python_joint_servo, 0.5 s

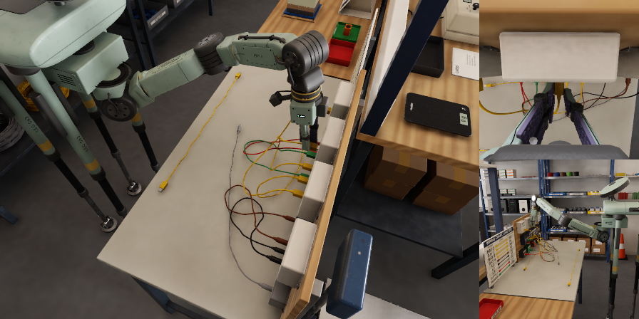R joints -31 115 74 59 -98 -106 -32, 852 -18 1091, 20 0 -98, 0 -100 0, 16. Torso joints 589. Base. Camera 882 -548 1664, -23 56 -79, 92 38 0
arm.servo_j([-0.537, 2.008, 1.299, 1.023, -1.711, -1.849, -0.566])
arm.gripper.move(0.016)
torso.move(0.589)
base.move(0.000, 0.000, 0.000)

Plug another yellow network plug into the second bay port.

arm.servo_j([-0.540, 2.021, 1.320, 1.022, -1.726, -1.826, -0.562])
arm.gripper.move(0.000)
